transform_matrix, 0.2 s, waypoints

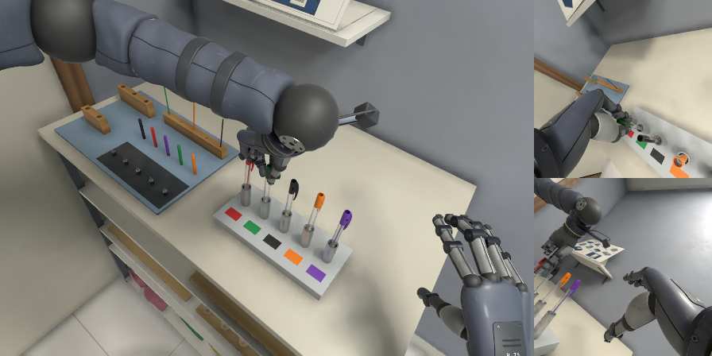R 542 -253 180, 68 60 -42, 32 28 91, 96, tips 15 -12 123, 21 106 124, 4 106 125, -13 107 122, -28 104 102. L 546 29 152, 0 0 -100, -54 -84 0, 2, tips 15 -37 125, 24 -52 126, 6 -57 126, -10 -42 59, -22 -40 54. Base. Camera 214 -182 553, 58 38 -72, 61 -79 8
right matrix: -0.666 0.315 0.676 0.542 0.746 0.282 0.603 -0.253 -0.001 0.906 -0.423 0.180; gripper: 0.096; thumb: 0.015 -0.012 0.123; index: 0.021 0.106 0.124; middle: 0.004 0.106 0.125; ring: -0.013 0.107 0.122; little: -0.028 0.104 0.102
left matrix: 0.844 -0.537 -0.004 0.546 -0.537 -0.844 0.002 0.029 -0.005 0.001 -1.000 0.152; gripper: 0.002; thumb: 0.015 -0.037 0.125; index: 0.024 -0.052 0.126; middle: 0.006 -0.057 0.126; ring: -0.010 -0.042 0.059; little: -0.022 -0.040 0.054
base: 0.000 0.000 0.000

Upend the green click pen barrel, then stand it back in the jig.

right matrix: -0.666 0.315 0.676 0.542 0.746 0.282 0.603 -0.253 0.000 0.906 -0.423 0.180
left matrix: 0.843 -0.537 -0.005 0.545 -0.537 -0.843 0.001 0.029 -0.005 0.001 -1.000 0.152; gripper: 0.007; thumb: 0.015 -0.034 0.125; index: 0.024 -0.058 0.127; middle: 0.006 -0.060 0.126; little: -0.021 -0.040 0.054
